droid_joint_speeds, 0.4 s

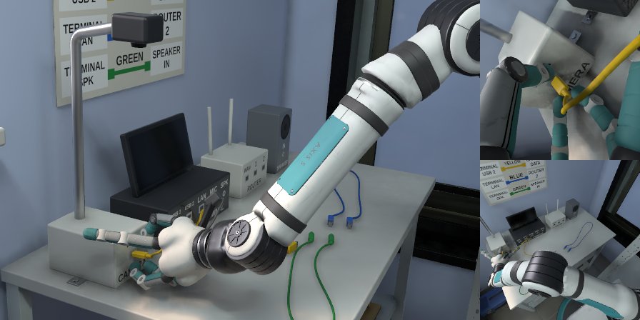R joints -45 57 85 -103 50 -25, 712 383 899, 91 -16 -39, -33 33 -89, 29, tips 0 -24 147, 110 -36 132, 13 18 146, -13 18 146, -113 -37 129. Torso joints 669. Camera 128 1145 1376, 45 -84 -30, -87 -49 5

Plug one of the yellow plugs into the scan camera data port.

[-0.03, -0.03, 0.06, 0.00, 0.02, 0.04, 0.81, 0.000, 0.003, 0.002, 0.000, 0.000, 0.000, 0.000, 0.000, 0.000, 0.000, 0.000, 0.000, 0.000, 0.000, 0.000, 0.000]
